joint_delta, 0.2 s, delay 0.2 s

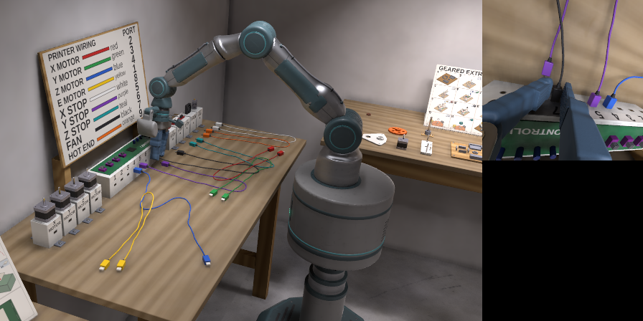R joints -7 44 84 15 51 -3, 661 126 886, 1 20 -98, -1 98 20, 19. Torso joints 143. Base. Camera -139 1629 1701, 27 -86 -43, -94 -34 7

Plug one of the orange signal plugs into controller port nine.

R519450536497518482505 B500500500
